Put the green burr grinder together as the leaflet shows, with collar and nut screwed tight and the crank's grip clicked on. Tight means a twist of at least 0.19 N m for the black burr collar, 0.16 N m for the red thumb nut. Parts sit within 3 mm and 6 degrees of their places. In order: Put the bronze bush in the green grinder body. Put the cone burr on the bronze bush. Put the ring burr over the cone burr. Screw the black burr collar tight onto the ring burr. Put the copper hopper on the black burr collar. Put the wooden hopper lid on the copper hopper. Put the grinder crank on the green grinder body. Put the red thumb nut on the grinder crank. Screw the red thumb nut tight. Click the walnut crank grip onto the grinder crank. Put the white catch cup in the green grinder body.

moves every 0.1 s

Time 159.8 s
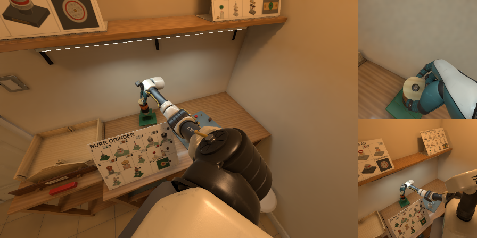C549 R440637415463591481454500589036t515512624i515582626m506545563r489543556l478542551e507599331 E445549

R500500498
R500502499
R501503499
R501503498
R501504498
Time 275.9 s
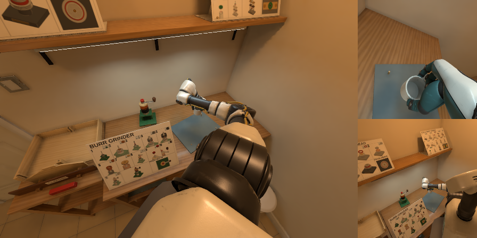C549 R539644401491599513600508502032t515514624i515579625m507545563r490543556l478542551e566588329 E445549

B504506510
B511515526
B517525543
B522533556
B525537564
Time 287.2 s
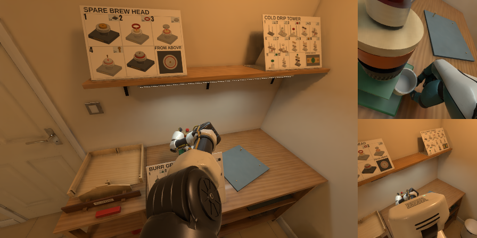C533 R522684410486597518599514501002t516534624i516558624m506544574r490540566l479539560e533582343 E419533

R500498507505499504500t500507498i500494498m501500497l501500497
R500497509506499504500t500505499i500496499
R500498510506499505500t500501500i500499500m500500497r500500497l501501497
R500498511507499505500t500498501i500502501m500500497l500500498
R500499510507499505500t500497501i500503501m500500497r500500497l500501498
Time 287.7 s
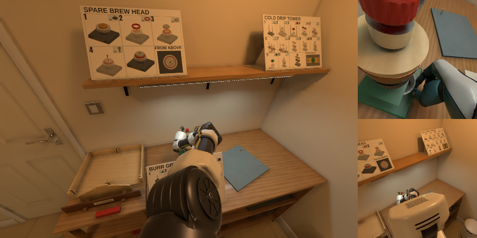C533 R522684415478594526598522504000t516539622i517554623m506544569r490540561l479540555e535582343 E419533

R500498509507499505500i499504501r500501499
R500498508506499504500t500494502i499507502m500500506r500500505l500499505
R500498506505499503500i499505501l500499505
R499498503t499496501
hold
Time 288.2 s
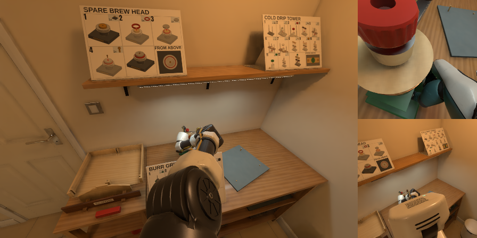C533 R522685420472590534596527508004t515533625i516561625m507544574r490540565l479539559e536584341 E419533

hold
R499497499
R500497500
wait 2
R499497498
hold
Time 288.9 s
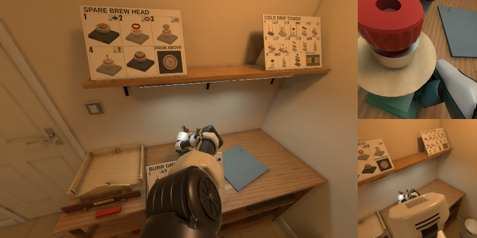C533 R522685421472590534596527507005t515532624i516561625m507544574r490540566l479539559e536585341 E419533

hold
R496496495498500498500
R493495491495500496500
R489493487493499495500
R488493485492499495500
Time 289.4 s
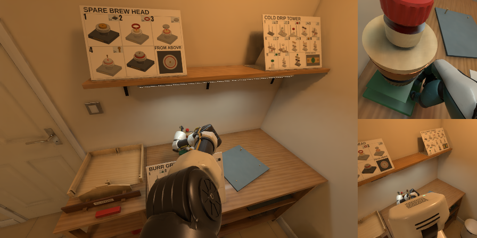C533 R520684417477593527597522506005t515532624i516561625m507544574r490540566l479539559e534584342 E419533

R489493485492499494500
R487494486492499494500t500494500i499506500
R484493486493498494500t500482500i499518500
R478491486494497494500t500478500i499522500
R467486489499494497500i500517500
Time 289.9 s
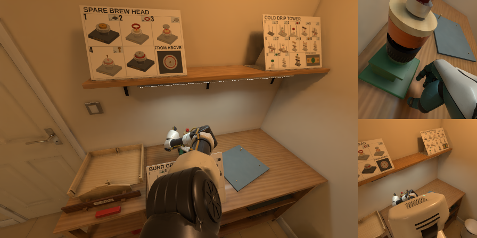C533 R511682410486598515599513508032t515514625i515580625m507544574r490540566l479539559e531586342 E419533

R457482493504491500500
R452479497508489503500
R449479498509489504500
R448479499509489505500
R448480498508489506500
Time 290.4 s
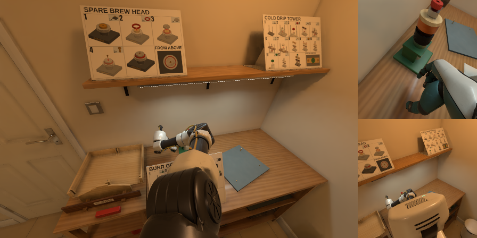C533 R485672409476594524594516528040t514509624i515584625m507544574r490540566l479539559e528584344 E419533

R451480499508488506500
R457482499508489505500
R467486499506492504500
R477490498504495503500
R489495499
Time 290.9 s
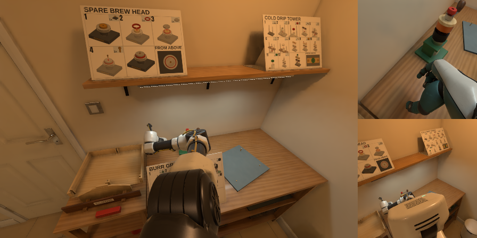C533 R467665410466589530588519544040t514509624i515584625m507544574r490540566l479539559e526590342 E419533

hold
hold
hold
hold
hold
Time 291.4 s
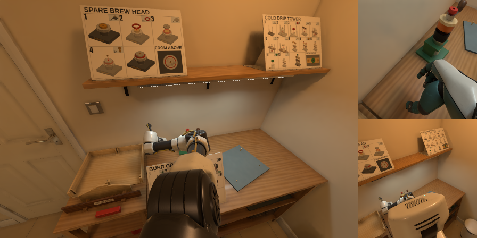C533 R467665410466589530588519544040t514509624i515584625m507544574r490540566l479539559e525591342 E419533

hold
hold
hold
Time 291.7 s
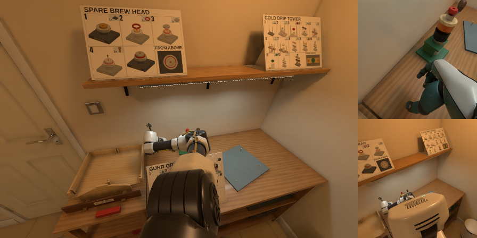C533 R467666410466589530588519544040t514509624i515584625m507544574r490540566l479539559e525591342 E419533

hold
hold
R500498499
done
